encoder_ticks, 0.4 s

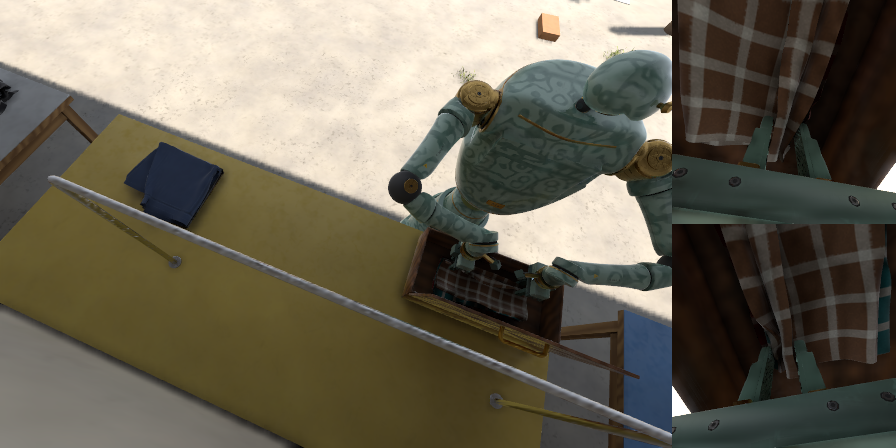R joints 81 23 -106 109 93 -88 27, 377 -60 54, 3 1 -100, 100 1 3, 25. L joints 68 46 -91 118 90 -96 14, 375 180 52, 2 0 -100, -100 -1 -2, 26. Torso joints 353. Base. Camera 834 -402 1073, -39 -9 -92, -36 93 6
2975,2307,842,3285,3111,1044,2351,25,2825,2567,1010,3387,3077,951,2212,26,353,0,0,2048

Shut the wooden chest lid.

2976,2310,840,3300,3124,1041,2361,44,2825,2572,1005,3405,3085,943,2227,44,353,0,0,2048
